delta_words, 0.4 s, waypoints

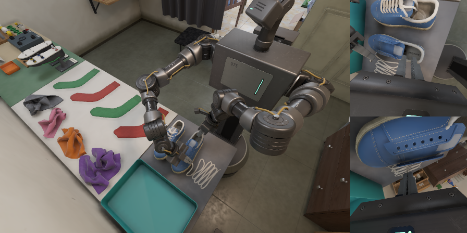R 38 823 281, 61 78 -16, 57 -29 77, 1. L 101 779 418, -36 93 -5, 57 26 78, 14. Base. Camera 920, -4 83 56, 100 4 0

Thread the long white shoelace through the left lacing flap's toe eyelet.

R left 5 down 7 away 6 tipaway 0 close 1 L right 0 tipaway 0 B500500500
